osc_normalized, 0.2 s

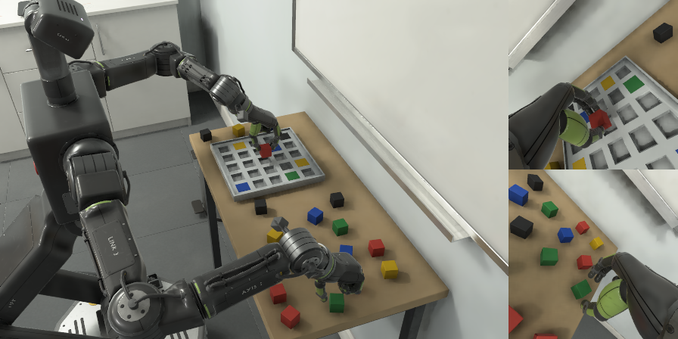R 444 -517 823, 0 0 -100, 99 11 0, 41, tips 15 19 124, 24 75 125, 6 75 125, -10 40 66, -22 39 60. L 528 28 831, 0 0 -100, -99 11 0, 25, tips 15 -27 124, 24 -66 125, 6 -67 125, -10 -43 56, -22 -41 51. Base. Camera 45 -1077 1669, 30 74 -61, 92 -40 -3

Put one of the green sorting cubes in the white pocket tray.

[0.000, -0.006, -0.013, 0.000, 0.000, 0.000, 0.15, 0.000, 0.000, 0.000, 0.000, 0.000, 0.000, 0.000, 0.000, 0.000, 0.000, 0.000, 0.000, 0.000, 0.000, 0.000, -0.003, 0.010, -0.007, -0.009, -0.001, 0.019, 0.80, 0.000, 0.000, 0.000, 0.000, 0.000, 0.000, 0.000, 0.000, 0.000, 0.000, 0.000, 0.000, 0.000, 0.000, 0.000, 0.000, 0.000, 0.000]
